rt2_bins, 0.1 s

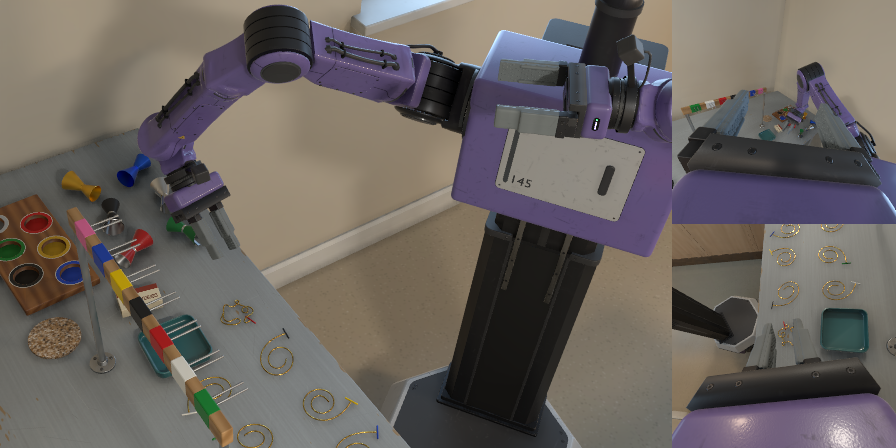R 290 -509 151, 29 65 -70, 91 -41 0, 27. L 301 -99 611, 19 -98 -7, -98 -19 -1, 94. Camera 1239 -7 1236, -69 -22 -69, -36 93 7

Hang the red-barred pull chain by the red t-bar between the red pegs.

0 126 129 114 128 129 131 183 128 128 128 128 128 128 0
